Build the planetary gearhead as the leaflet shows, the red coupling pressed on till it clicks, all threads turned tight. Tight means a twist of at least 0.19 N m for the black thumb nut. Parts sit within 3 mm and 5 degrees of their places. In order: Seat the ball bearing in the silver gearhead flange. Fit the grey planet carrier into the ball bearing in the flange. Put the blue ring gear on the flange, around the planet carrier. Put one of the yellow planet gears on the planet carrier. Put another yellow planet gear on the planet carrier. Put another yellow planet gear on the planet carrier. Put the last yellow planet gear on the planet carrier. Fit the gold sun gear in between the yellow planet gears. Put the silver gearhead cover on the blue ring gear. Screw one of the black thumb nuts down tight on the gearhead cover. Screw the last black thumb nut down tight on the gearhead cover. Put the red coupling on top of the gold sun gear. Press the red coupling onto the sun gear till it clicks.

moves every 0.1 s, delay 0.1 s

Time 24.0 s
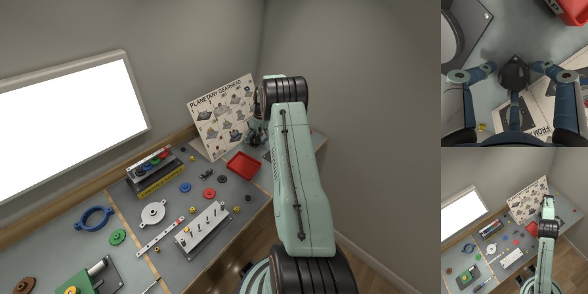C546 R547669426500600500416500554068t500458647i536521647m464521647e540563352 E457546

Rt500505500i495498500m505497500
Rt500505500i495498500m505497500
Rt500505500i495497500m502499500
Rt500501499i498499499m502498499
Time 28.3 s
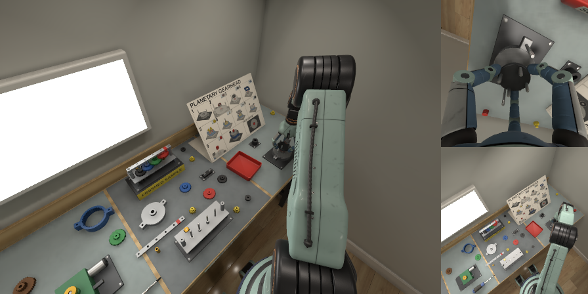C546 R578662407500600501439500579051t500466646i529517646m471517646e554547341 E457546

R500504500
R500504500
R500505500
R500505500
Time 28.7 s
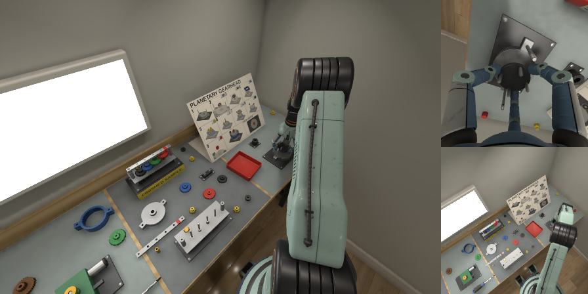C546 R578665407500600501439500579051t500466646i529517646m471517646e554548342 E457546

R500505500
R500505500
R500504500
R500502500
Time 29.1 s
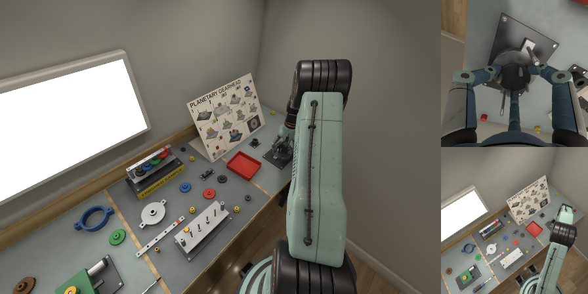C546 R578667407500600501439500579051t500466646i529517646m471517646e555549343 E457546

R500501500t500508498i489494497m511493497
Rt500501500i499500500m501500500
Rt500498500i502501500m498501500
Rt500496500i504502500m497502500
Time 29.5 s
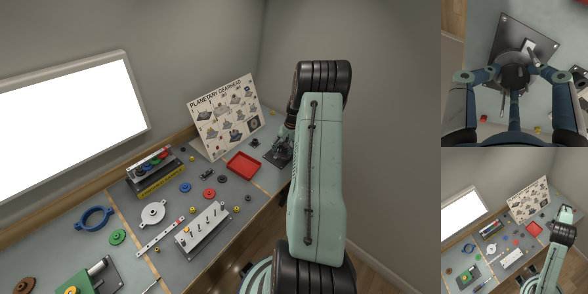C546 R578668407500600501439500579054t500465647i529517646m469518647e555550343 E457546

Rt500494500i506503500m496503500
Ri506504500
Rt500498500i506503500
Ri504503500
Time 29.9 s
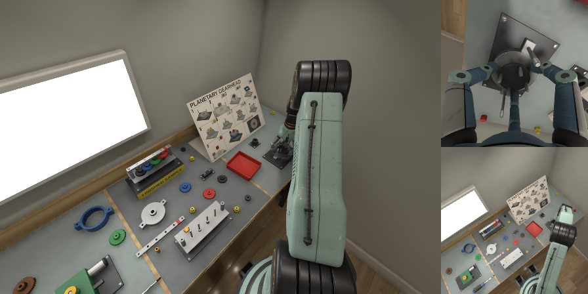C546 R578668407500600501439500579065t500459647i535520646m465520647e555550343 E457546

hold
hold
R500489500
R500477500i500500501
R500471499i498499500
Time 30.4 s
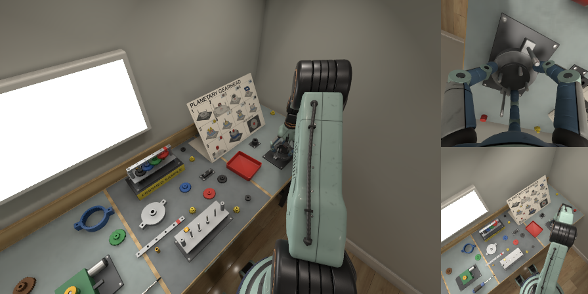C546 R578666407500600501439500579067t500459647i538522646m465521647e554549343 E457546

R499470499501500499500
R494465497505500497500
R488462494511500494500t500494500i504502500m494503499
R479468489519501490500t500482500i515508500m484509499
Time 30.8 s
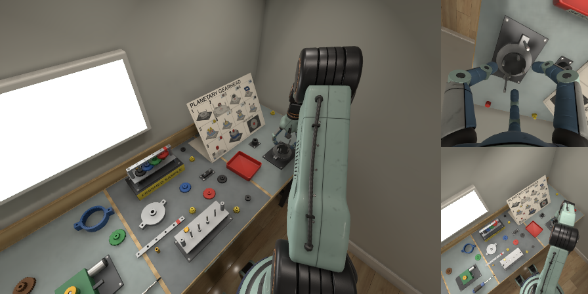C546 R577652406503600505439498579066t500459647i536521646m465521647e552540336 E457546

R471478486526501488500m485508500
R465486484531499493500
R463493482531498498500
R458497479527498503500
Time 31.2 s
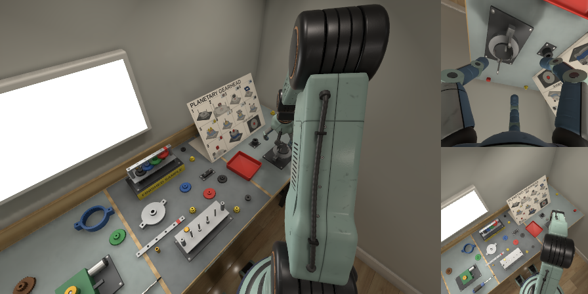C546 R566641402516590541437477575099t500442647i550528647m450529647e540523318 E457546

R450500477522497506500
R445501477512496509500
R445501477503496510500
R445500478500496510500
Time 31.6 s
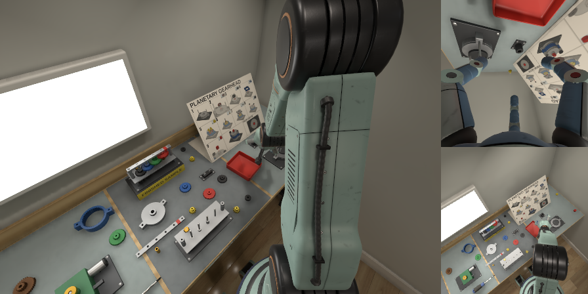C546 R545640393508574567438451561101t500441647i551529646m449529647e533518309 E457546

R445500478499496511500
R445501477497497512500
R445501478497496511500
R444501477497496511500
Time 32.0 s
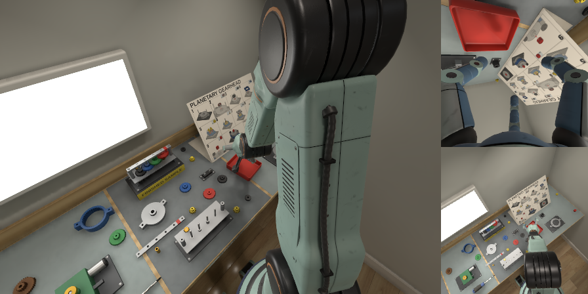C546 R521640382493574567444442559101t500441647i551529646m449529647e527515302 E457546

R444500478496496512500
R444500477495496512500
R444500477495496511500
R443501477495495511500
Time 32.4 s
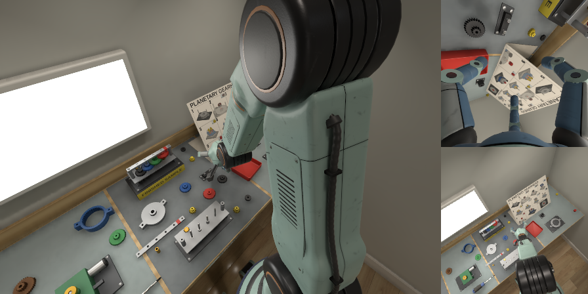C546 R496640372478575562451436559101t500441647i551529646m449529647e522514298 E457546

R444501478494495511500
R444501478494496511500
R444500478494496510500
R444500478493496509500
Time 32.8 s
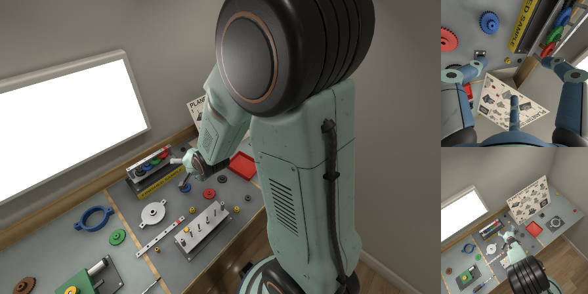C546 R472640361463575555458434562101t500441647i551529646m449529647e517515296 E457546

R444500477493496509500
R444501477493496509500
R443501477493496508500
R442500478493496508500
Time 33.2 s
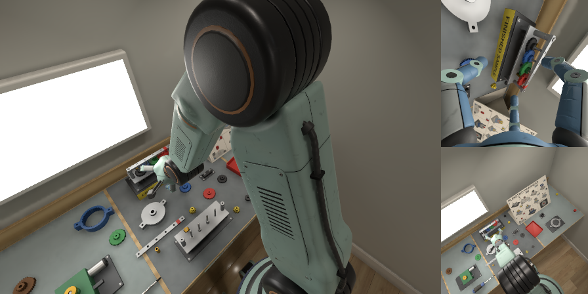C546 R448640351451574546464435566101t500441647i551529646m449529647e510517295 E457546

R443500478493496508500
R444501477494497507500
R443501477494497506500
R444500478493497504500
